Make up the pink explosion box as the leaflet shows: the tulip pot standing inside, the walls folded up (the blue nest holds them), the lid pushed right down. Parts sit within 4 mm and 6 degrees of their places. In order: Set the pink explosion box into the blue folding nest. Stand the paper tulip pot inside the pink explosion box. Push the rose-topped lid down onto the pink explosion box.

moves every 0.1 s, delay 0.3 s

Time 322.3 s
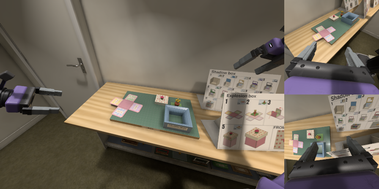C538 R621547354488585551597520489094e626564272 L410574329574551544541518410094e369565223

hold
B502500495
B508500482
R501500500 B515500464
L502501503 B521499448
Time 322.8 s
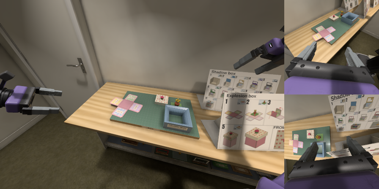C538 R621547354488585551597520489094e626564272 L410574329574551544541518410094e369565223

R503502502 B526499438
L503500502 B528498433
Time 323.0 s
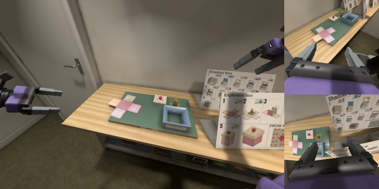C538 R621546354489585551597520489094e625564274 L410574329574550544541518410094e370566221

R501500499 B528498434
B525498439
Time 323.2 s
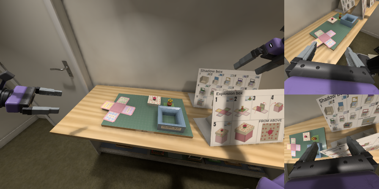C538 R621547354489585551597519489094e625564274 L410574329574551544541518410094e370566219

B520499452
B514499467
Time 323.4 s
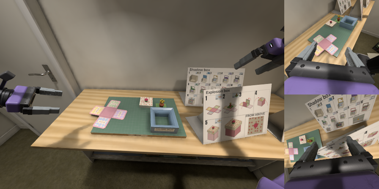C538 R621547354489586551597520489094e625564274 L410574329574551544541518410094e370565218

R499499499 L498499497 B507500485
R497499500 L497499497
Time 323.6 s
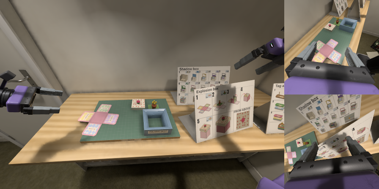C538 R621547353488585551597520489094e625564273 L410574329574551544541517410094e369565219

hold
hold
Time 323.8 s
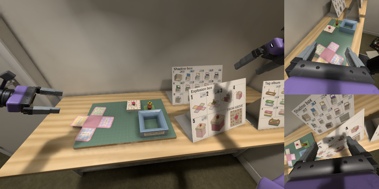C538 R621547353488585551597520489094e625564272 L410574329574551543541517410094e369565222

hold
hold
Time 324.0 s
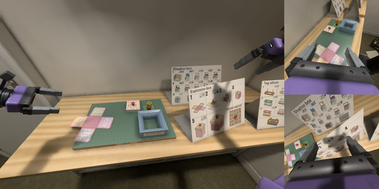C538 R621547354488585551597520489094e626564272 L410574329574551544541518410094e369565223

hold
R500499499
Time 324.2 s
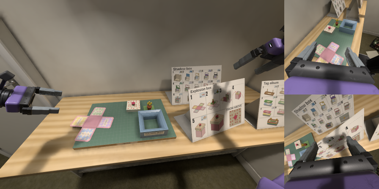C538 R621547354489585551597520489094e626564272 L410574329574551544541518410094e369565223

hold
hold
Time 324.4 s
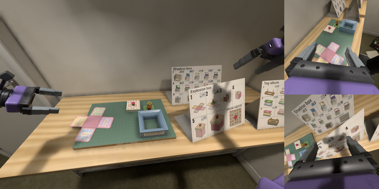C538 R621547354488585551597520489094e626564272 L410574329574551544541518410094e369565223

hold
R497505497500497503500 L499505498497497501500
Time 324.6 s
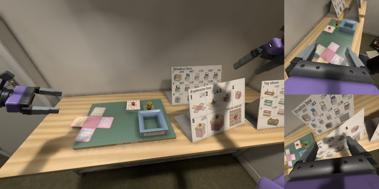C538 R621547354489585551597520489094e626564272 L410574329574551544541518410094e369565223

R492511493501493507500 L498512496494492501500
R485519487502487513500 L498521493489485502500
R479525481503482518500 L499527491486480503500
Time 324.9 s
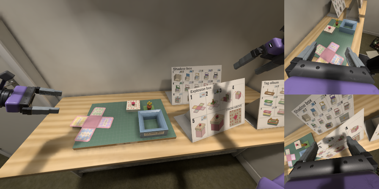C538 R621547354488585551597520489094e626564272 L410574329574551544541518410094e369565223

R471526476504478522500 L502530490484475505500
R464523474504476525500 L504529490483472507500
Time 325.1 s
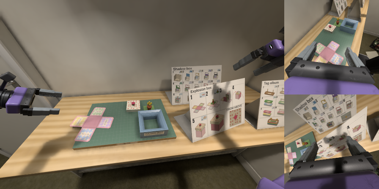C538 R619549353483585551597523493094e626566271 L409576328572553545545515412094e369566222

R456515474504476527500 L506527492483469508500
R451507475504476529500 L507525495484468509500e499506498
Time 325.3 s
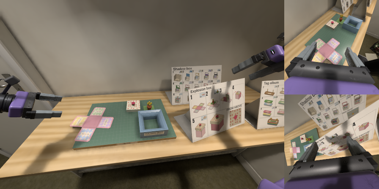C538 R616553350470582550594533503094e628570269 L409581327566558548554508416094e369569220

R444498479503477530500 L508527497485467509500
R439489484502478530500 L509531499485467508500
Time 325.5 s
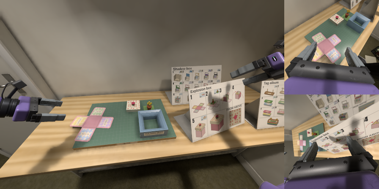C538 R610557346453575546588545516094e630576265 L410586325555565552566503425094e368572217

R435479493499480529500 L510538499485467507500
R432473502496482526500 L511546498485468506500
